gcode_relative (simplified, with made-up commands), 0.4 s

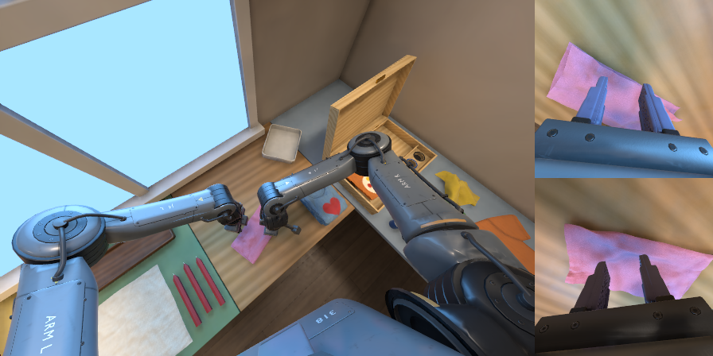R 310 -84 80, 3 3 -100, -82 57 -1, 41. L 373 30 78, -4 -3 -100, 81 -58 -1, 44. Base. Head -25 67. Camera 213 -24 845, 36 -17 -92, -42 -91 0

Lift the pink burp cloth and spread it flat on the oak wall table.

T1 G91 G1 X-12.6 Y13.2 Z-4.5 A1.5 B-0.8 C-12.3 S47.6
T2 G91 G1 X-0.4 Y-16.9 Z-3.3 A-1.5 B0.8 C-11.8 S43.5
